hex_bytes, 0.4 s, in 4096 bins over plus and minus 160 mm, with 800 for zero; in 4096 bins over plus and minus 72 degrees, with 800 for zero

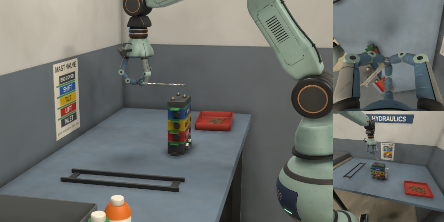R -89 269 1586, -1 100 2, -50 -2 87, 14, tips 0 -18 132, 11 5 131, -13 8 132. Base. Camera 505, 0 22 98, 100 0 0

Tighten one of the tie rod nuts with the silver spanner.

8227E49A67E78077BCFF780080080080E7FE808800800800800800800
